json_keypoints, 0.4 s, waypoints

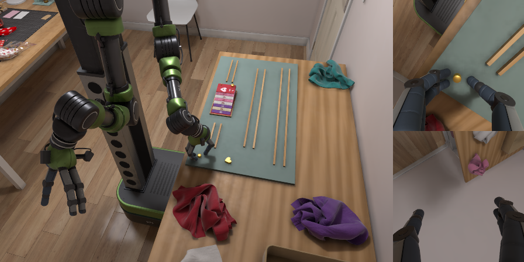R 119 -688 355, 16 -74 -65, 90 -16 41, 126, tips 0 -75 146, 12 74 147, -12 74 147. L 352 -227 29, 0 -1 -100, 83 56 0, 30, tips 0 24 145, 12 -23 147, -12 -23 147. Base. Camera 547 -933 985, -19 64 -74, 97 24 -4
{"right": {"points": [99.6, -599.5, 433.2, 53.3, -676.2, 325.0, 184.5, -700.3, 384.6], "thumb": [0.0, -74.8, 145.6], "index": [11.5, 73.6, 146.7], "middle": [-11.5, 73.6, 146.7]}, "left": {"points": [352.1, -226.0, 148.7, 372.8, -212.8, 28.6, 331.4, -240.8, 28.8], "thumb": [0.0, 24.3, 145.2], "index": [11.5, -22.6, 146.6], "middle": [-11.5, -23.1, 146.7]}, "base": [0.0, 0.0, 0.000]}

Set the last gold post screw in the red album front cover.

{"right": {"points": [99.4, -599.2, 433.2, 53.0, -675.9, 325.1, 184.2, -700.0, 384.6]}, "left": {"points": [352.2, -225.5, 145.6, 369.7, -214.6, 25.6, 334.9, -238.1, 25.7], "thumb": [0.0, 20.3, 145.1], "index": [11.5, -17.5, 146.6], "middle": [-11.5, -18.0, 146.7]}}
